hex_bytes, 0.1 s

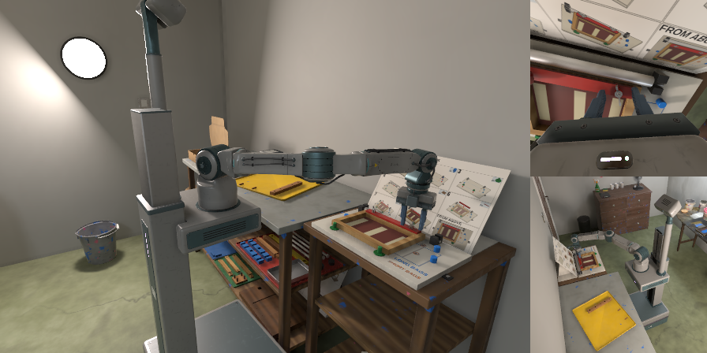R 501 456 923, 0 100 0, 74 0 -67, 47. Base. Camera 522, 0 29 96, 100 1 0

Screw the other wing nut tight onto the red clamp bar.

8068017FB8017FD552927800800800
